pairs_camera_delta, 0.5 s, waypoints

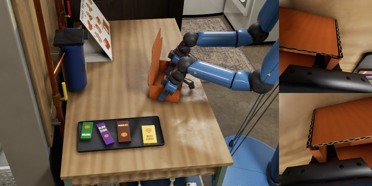R 152 -120 1722, -43 62 66, -23 63 -74, 14. L 105 19 1557, -42 62 66, -23 63 -74, 14. Base. Camera 1822, 1 -76 -65

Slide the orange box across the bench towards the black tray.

R: position x=+0 y=-1 z=+0 grip=+30 | L: position x=+0 y=+0 z=+0 grip=+16 | base forward=+0 left=+0 turn_left=+0.0
